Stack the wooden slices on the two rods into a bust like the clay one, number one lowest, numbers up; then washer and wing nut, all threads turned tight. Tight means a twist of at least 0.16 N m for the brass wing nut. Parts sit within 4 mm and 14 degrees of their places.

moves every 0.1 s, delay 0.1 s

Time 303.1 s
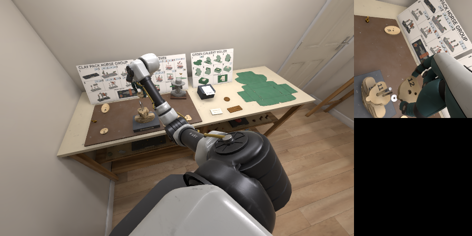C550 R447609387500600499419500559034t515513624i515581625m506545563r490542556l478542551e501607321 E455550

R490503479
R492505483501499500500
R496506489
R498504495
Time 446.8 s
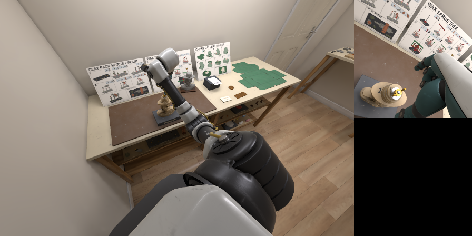C550 R481599395500600500472500596069t516490624i515604624m506543574r490540566l479539559e522606327 E455550

R500482498
hold
hold
hold
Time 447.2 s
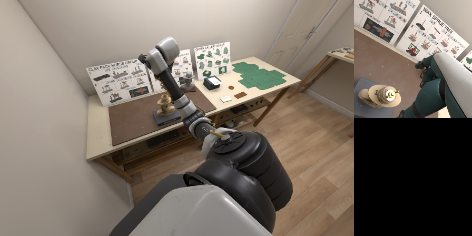C550 R481593395500600500472500596072t515488623i515606624m506543574r490540566l479539559e520604329 E455550

hold
hold
hold
hold
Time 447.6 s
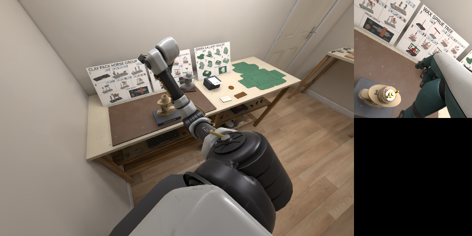C550 R481594395500600500472500596072t515488623i515606624m506543574r490540566l479539559e520604329 E455550

hold
hold
hold
hold
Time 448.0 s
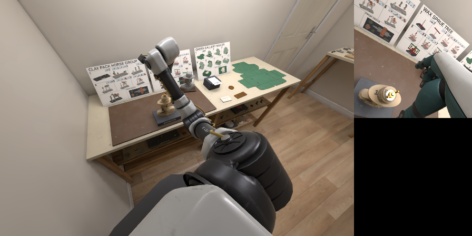C550 R481594395500600500472500596072t515488623i515606624m506543574r490540566l479539559e520604329 E455550

done
